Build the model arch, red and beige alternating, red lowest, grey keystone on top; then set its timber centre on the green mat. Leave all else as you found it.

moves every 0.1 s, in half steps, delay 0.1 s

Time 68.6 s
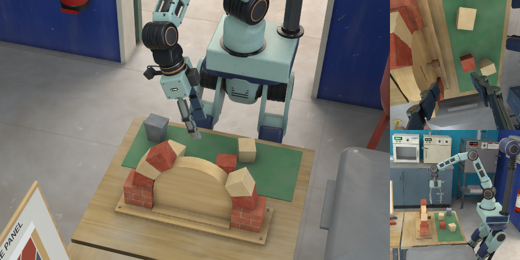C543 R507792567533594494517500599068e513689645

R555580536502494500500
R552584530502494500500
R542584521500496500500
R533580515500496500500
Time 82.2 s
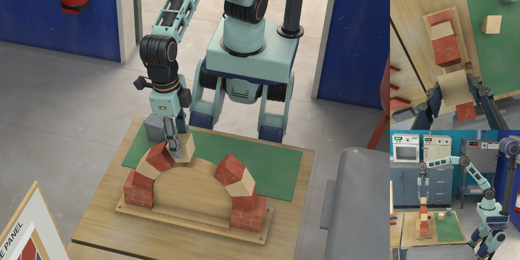C543 R494785542517599497527498596049e513701625

R500498500
hold
R500500500
R494512501498500500500
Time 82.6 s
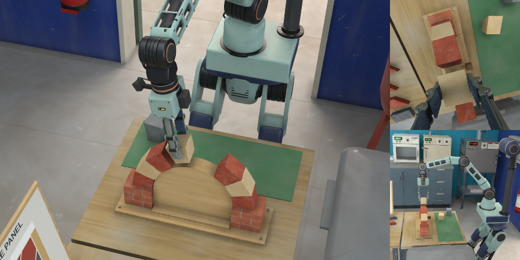C543 R494786542517598497527498596049e513702625

R487524504
R487522504
R490516504
hold
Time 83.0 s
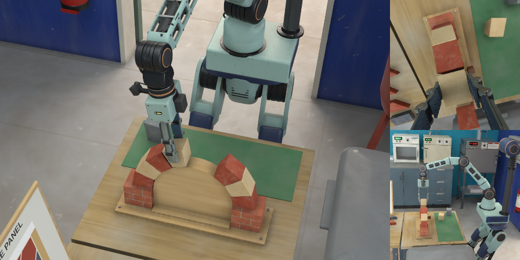C543 R492790542517598496527499596049e512702625

hold
hold
R500500500500500500519
hold
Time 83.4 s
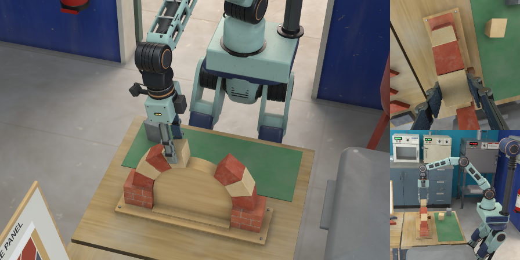C543 R491790543517598496527499596049e511702625

hold
hold
hold
hold
R498488500
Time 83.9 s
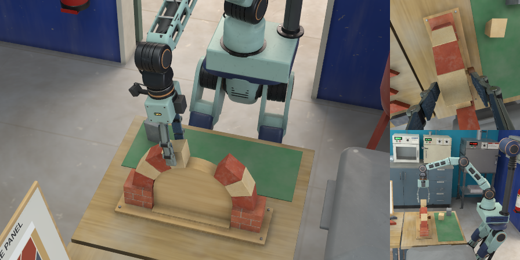C543 R491790542517598496527499596068e511702625

R494468503
R491444508
R489426518500502500500
R490436536500504500500
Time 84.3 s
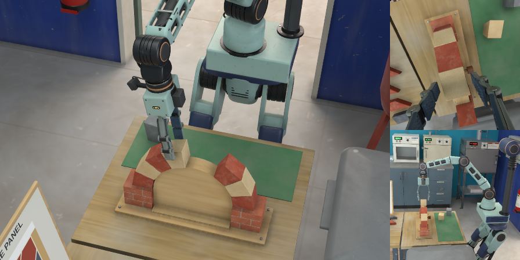C543 R490784543517598496527499596068e512701626

R494466560500508500500
R497500578500510500500
R501524593500510500500
R502544599500512500500
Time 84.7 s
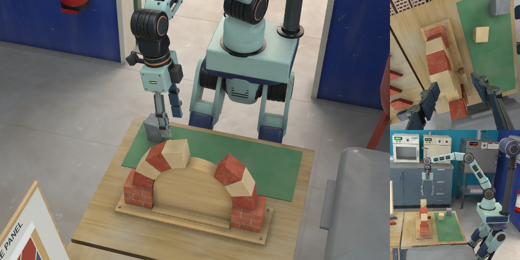C543 R489776555517598495532500595068e515693637

R500556595502514500500
R496566588502512500500
R495578578502512500500
R491586568502512500500
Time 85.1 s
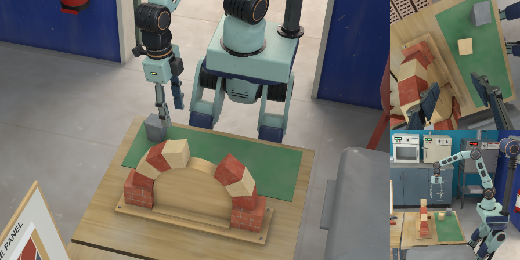C543 R489788575516598493540500591068e519685650

R489594559500512500500
R491596542500510500500
R496594527502508502500e477518471
R500584514e478520467
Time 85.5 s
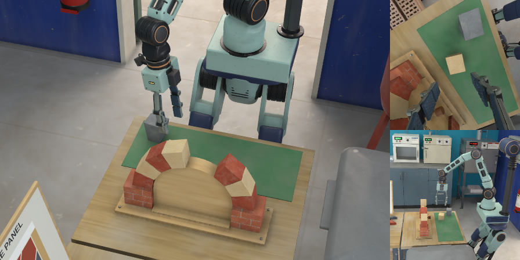C543 R487807588516598491548500588068e517686651

R503562506e479518473
R502538502e485512484
R500516498e495504493
Re502500498
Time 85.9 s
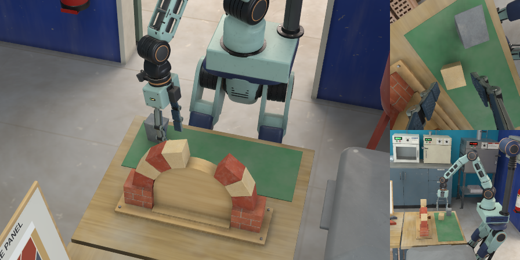C543 R487822590515599492550499587068e512689645

R500498500
hold
R502510500
R502528498500502500500
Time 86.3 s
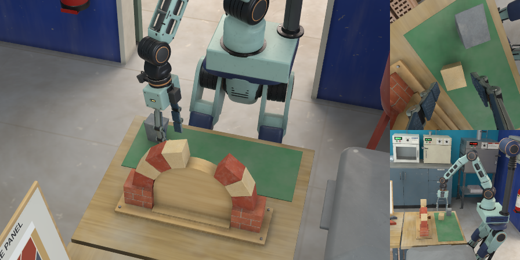C543 R487822590515599492550499587068e512690645

R503544495
R506552497
R506550497
R504538497
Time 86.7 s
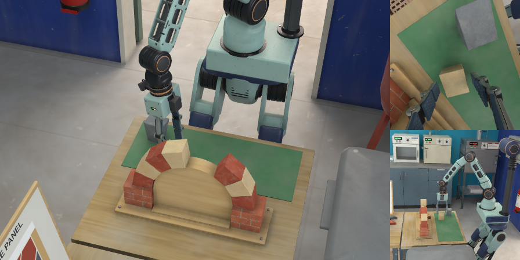C543 R488830589515599492550499586068e509693640

R502524498
R502510500
hold
hold
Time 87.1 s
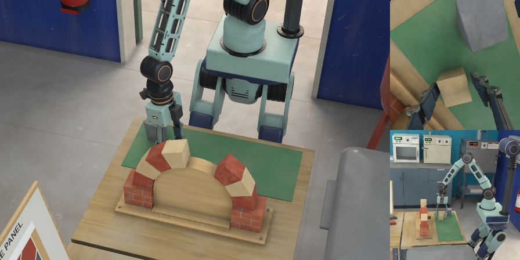C543 R488836589515599492550499586068e506696637

R500500500
R500500500500500500460
R500500500500500498460
R500500500500500500460
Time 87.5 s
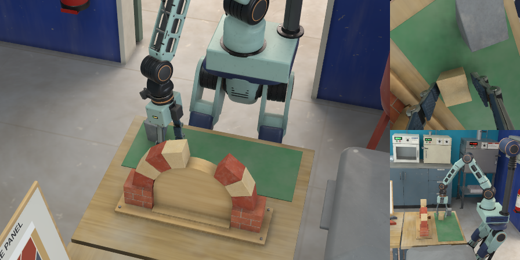C543 R489836589515599492550499586066e506696637

R500500500500500500460
R500500502500500500490
R500500500500500500490
R500496500500500500490
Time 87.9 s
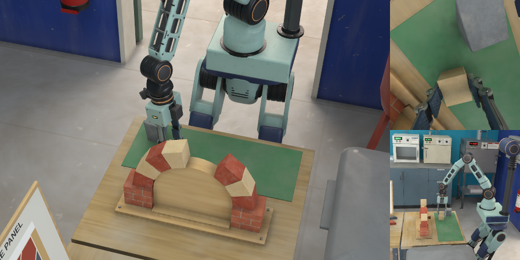C543 R488836588515598492551499586049e506696638

R500478500
R502454500
R510428496500498502500
R521410494503496504500
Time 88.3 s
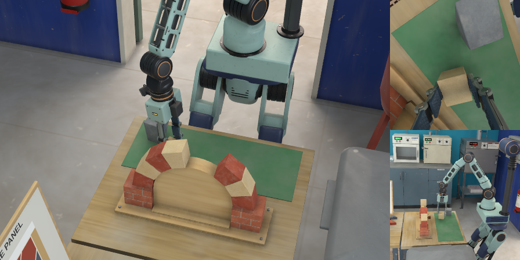C543 R489831589515598492551499586049e508694640

R537404488503494508500
R549406480504492510500
R556414470506490511500
R554416459506490513500
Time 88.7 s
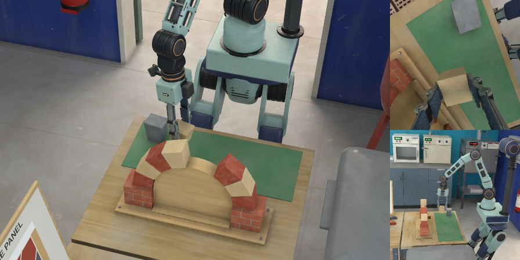C543 R496812586510599494547501588049e522685648

R550422445506490513500
R544428434506490511500
R540436420506490511500
R537442415506490511500
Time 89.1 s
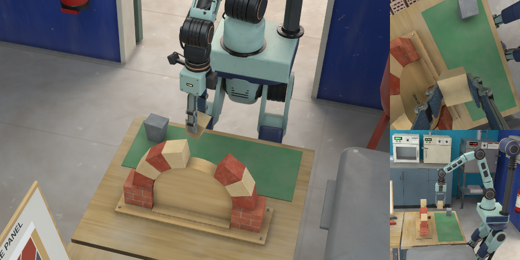C543 R507795575500600499540501592049e530683649

R531448408504490513500
R525456405504490512500
R522462403504490512500
R517470406502490512500
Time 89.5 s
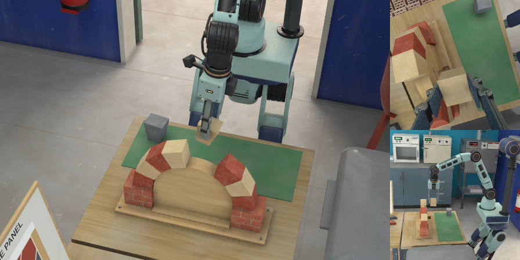C543 R513783556491599504533499594049e531689636

R511486419502492510500
R502506437501494508500
R492524463499496504500
R489528486
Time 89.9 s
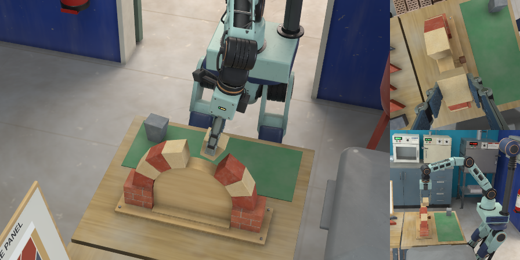C543 R516781538483598506528498596049e533699621

R492518499
R496506501
hold
hold
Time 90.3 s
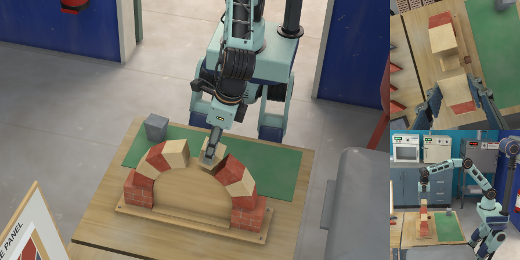C543 R514785536483598505527500596049e532700619

R504514499
R510526498500498502500
R510526496
R508516499
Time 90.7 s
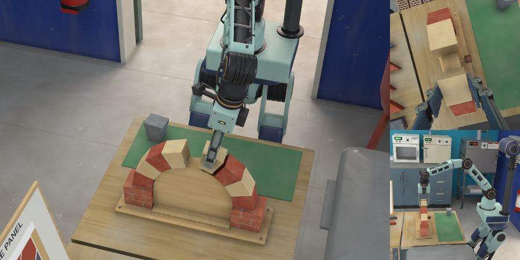C543 R515789536482598505526500597049e532701618

R504506499
R502500500
hold
hold
R500500500502500500519
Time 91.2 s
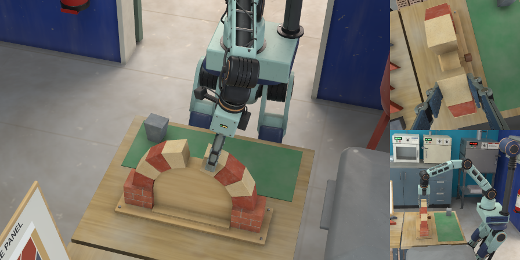C543 R516790536482598505526500597049e533701618

hold
R500500500500500500500
hold
hold
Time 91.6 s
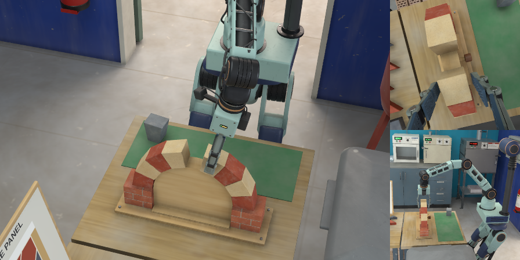C543 R516790536482598506526499597068e533702617

hold
R502488500
R506466499
R510442500
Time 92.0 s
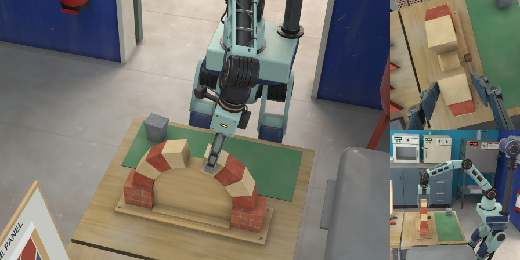C543 R516788536482598506526499597068e533702618

R512424508
R504424526500502498500
R494444550499504496500
R480478572499504496500
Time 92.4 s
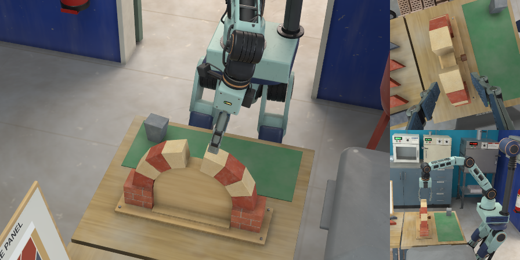C543 R518774539483598505527500596068e534698622

R468508586499504494500
R463528593499506494500
R459538594499506494500
R458540590499506494500
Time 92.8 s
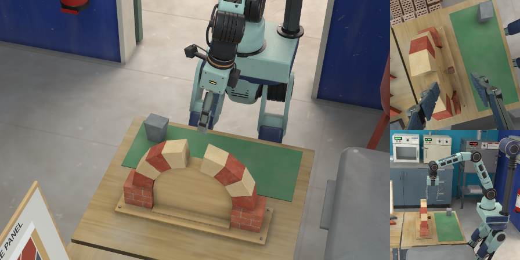C543 R511776558487599504530500595068e532687638

R454542591499506494500
R454542589499504494500
R452544587499504494500
R449544583499506494500
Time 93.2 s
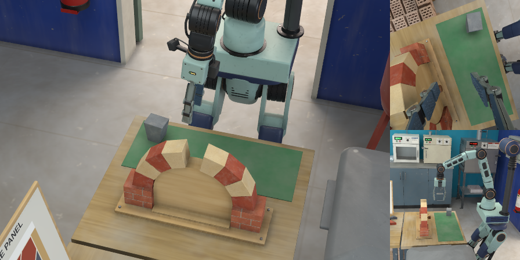C543 R501785578491600503534500594068e532682652

R447548586499506494500
R447548582499506496500
R442548581499506496500
R440550577499504494500
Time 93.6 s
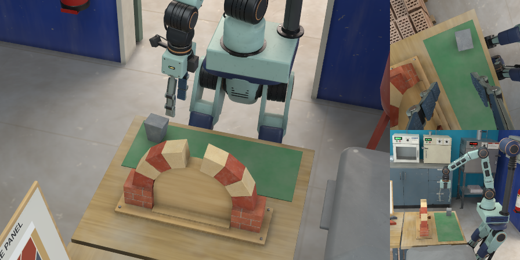C543 R490796596496600502538500593068e531680659

R441552573499504494500
R448560565499506496500
R460572549
R475570531500502500500
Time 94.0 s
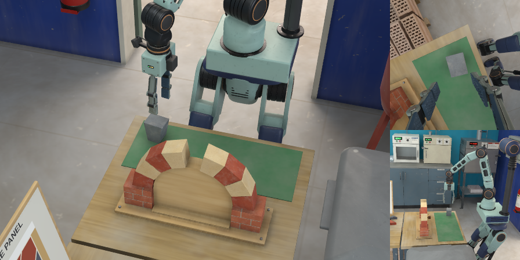C543 R478808611500600500541500591068e525681659

R488558514
R497536507
R500514500500500500500
R500502500
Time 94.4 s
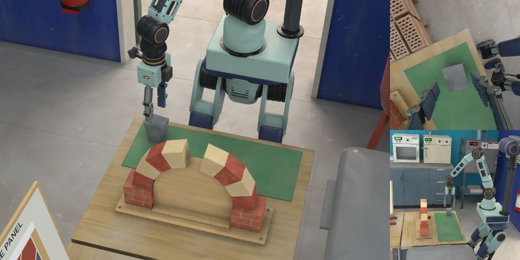C543 R475819614500600500541500591068e519684654

hold
hold
R500518500
R500536502
R500550502
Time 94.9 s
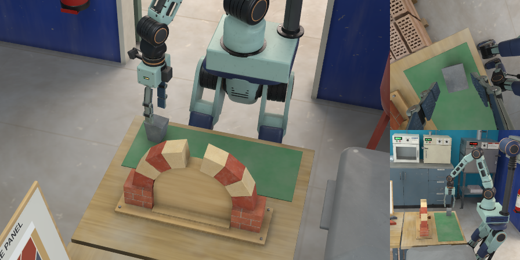C543 R475820614501600500541500591068e517685653

R500552502
R502544502
R502532500
R500516500
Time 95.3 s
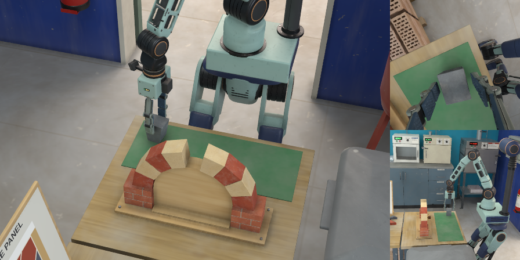C543 R476831614501600501541499591068e512689648

hold
hold
hold
R500500500500500500460
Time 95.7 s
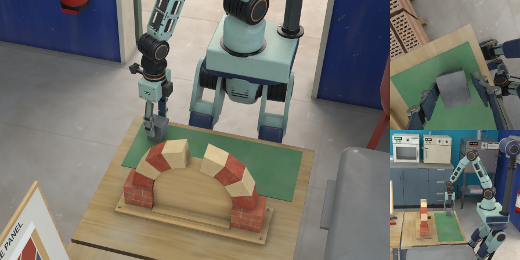C543 R476833614501600500541499591068e510689647

R500500500500500500460
R500500500500500500460
R500500500500500500460
R500500500502500500460
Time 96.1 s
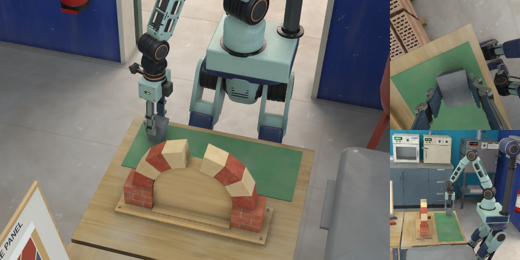C543 R476833614501600500541500591049e511689647

R500500500502500500490
R500500500500500500490
R500500502500500500490
R500488500
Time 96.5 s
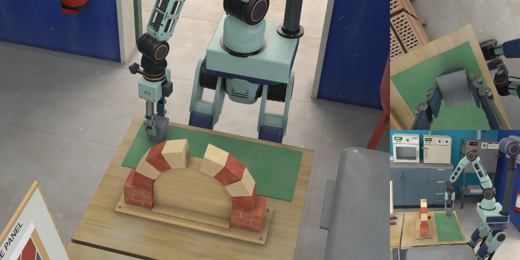C543 R476833614501600500541499591049e511689646

R500466500
R500436498
R502410498
R503394491
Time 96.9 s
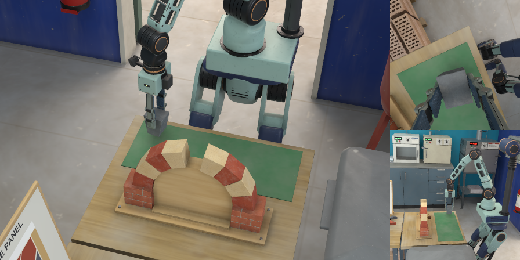C543 R476824614501600501541499591049e514687650

R505390483
R510394472500498500500
R515396459500496500500
R523408443500496500500
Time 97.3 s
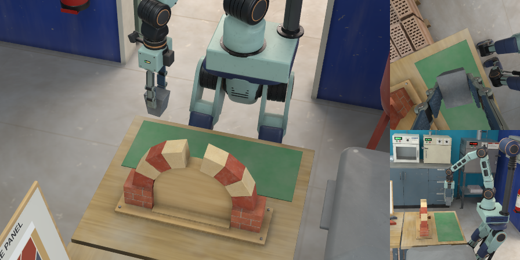C543 R477800610500600501541499591049e526681661

R527418429500496498500
R531430418500494498500
R532438414500494500500
R536442409500494500500
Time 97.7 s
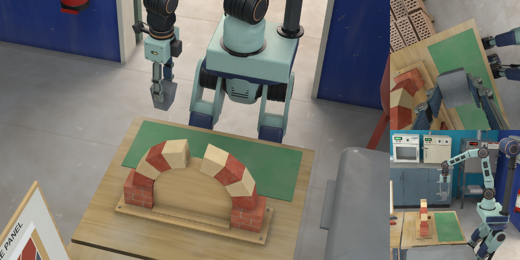C543 R483783594501600501537499593049e529680661

R535446407498494498500
R537452403498494498500
R537458405498494500500
R538462400498492500500
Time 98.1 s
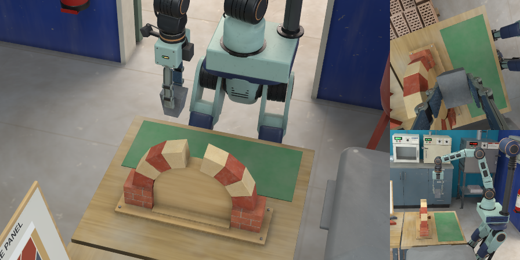C543 R491772574501600501533499594049e527683652

R538466400498494500500e495530432
R537472403498494500500e498534427
R540478400498494500500
R533498416498494498500
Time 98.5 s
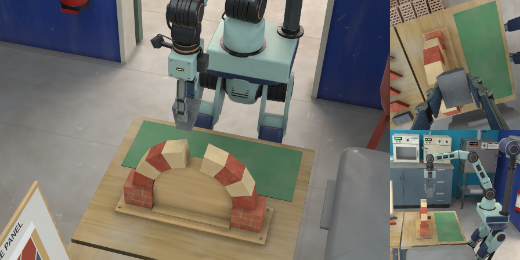C543 R499766552500600501528499596049e526689637

R525526433
R515544459498498500500
R507546483
R501534496
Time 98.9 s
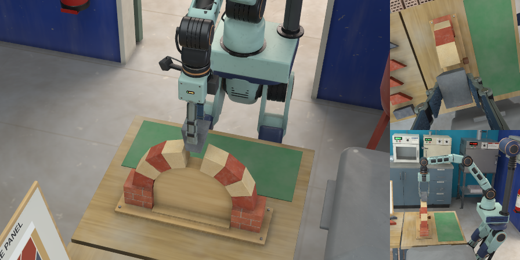C543 R504772539501600501526499597049e525697625

hold
hold
hold
hold
